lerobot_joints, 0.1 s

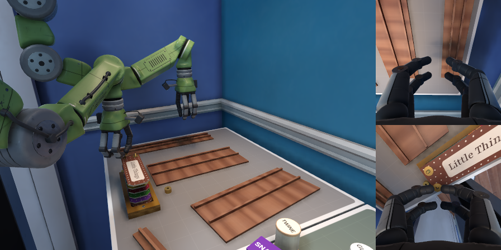R joints -60 -29 58 82 126 144 -58, 235 93 88, -4 2 -100, -47 -88 0, 10, tips 18 -14 131, 18 12 130, -18 11 130, -18 -10 130. L joints 8 -4 59 59 118 149 23, 516 259 140, 0 0 -100, -3 100 0, 28, tips 18 22 146, 18 -22 146, -18 -22 146, -18 22 146. Torso joints 755. Base. Camera 241 -589 386, 30 90 -31, 94 -33 -5
{"right_j1.pos": -60.2, "right_j2.pos": -29.4, "right_j3.pos": 58.4, "right_j4.pos": 81.8, "right_j5.pos": 125.8, "right_j6.pos": 143.9, "right_j7.pos": -57.8, "right_grip.pos": 8, "right_thumb_x.pos": 18.4, "right_thumb_y.pos": -14.3, "right_thumb_z.pos": 131.1, "right_index_x.pos": 18.4, "right_index_y.pos": 12.0, "right_index_z.pos": 130.4, "right_middle_x.pos": -18.4, "right_middle_y.pos": 10.9, "right_middle_z.pos": 129.9, "right_ring_x.pos": -18.4, "right_ring_y.pos": -10.2, "right_ring_z.pos": 130.1, "left_j1.pos": 7.8, "left_j2.pos": -4.3, "left_j3.pos": 58.5, "left_j4.pos": 59.1, "left_j5.pos": 118.5, "left_j6.pos": 149.4, "left_j7.pos": 22.5, "left_grip.pos": 22, "left_thumb_x.pos": 18.4, "left_thumb_y.pos": 22.0, "left_thumb_z.pos": 146.5, "left_index_x.pos": 18.4, "left_index_y.pos": -21.8, "left_index_z.pos": 146.5, "left_middle_x.pos": -18.4, "left_middle_y.pos": -21.9, "left_middle_z.pos": 146.4, "left_ring_x.pos": -18.4, "left_ring_y.pos": 21.8, "left_ring_z.pos": 146.5, "t1.pos": 755.1, "forward.pos": 0.0, "left.pos": 0.0, "turn_left.pos": 0.0}

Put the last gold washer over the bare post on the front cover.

{"right_j1.pos": -60.2, "right_j2.pos": -28.9, "right_j3.pos": 56.6, "right_j4.pos": 82.3, "right_j5.pos": 127.1, "right_j6.pos": 142.3, "right_j7.pos": -56.6, "right_grip.pos": 6, "right_thumb_x.pos": 18.4, "right_thumb_y.pos": -13.2, "right_thumb_z.pos": 130.6, "right_index_x.pos": 18.4, "right_index_y.pos": 10.9, "right_index_z.pos": 129.7, "right_middle_x.pos": -18.4, "right_middle_y.pos": 10.3, "right_middle_z.pos": 130.1, "right_ring_x.pos": -18.4, "right_ring_y.pos": -10.3, "right_ring_z.pos": 130.0, "left_j1.pos": 7.8, "left_j2.pos": -4.3, "left_j3.pos": 58.5, "left_j4.pos": 59.1, "left_j5.pos": 118.5, "left_j6.pos": 149.4, "left_j7.pos": 22.5, "left_grip.pos": 22, "left_thumb_x.pos": 18.4, "left_thumb_y.pos": 21.6, "left_thumb_z.pos": 146.4, "left_index_x.pos": 18.4, "left_index_y.pos": -21.5, "left_index_z.pos": 146.3, "left_middle_x.pos": -18.4, "left_middle_y.pos": -21.5, "left_middle_z.pos": 146.3, "left_ring_x.pos": -18.4, "left_ring_y.pos": 21.7, "left_ring_z.pos": 146.4, "t1.pos": 755.1, "forward.pos": 0.0, "left.pos": 0.0, "turn_left.pos": 0.0}
